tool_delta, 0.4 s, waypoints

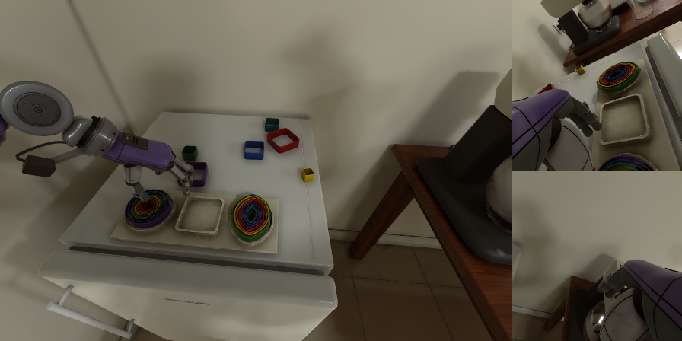R 340 -25 159, 0 100 0, 44 0 90, 96, tips 15 -12 123, 21 106 124, 4 106 125, -13 107 122. L -186 336 279, 0 100 0, -95 0 -31, 65, tips 15 -7 125, 24 -87 126, 7 -87 125, -10 -40 66. Base. Head 26 45. Camera 401, 0 70 71, 100 0 0

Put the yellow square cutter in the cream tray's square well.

R500500500500500500500 L501418501500500498472t500486500i500513500m500513500r500500500 B500500500 E501500
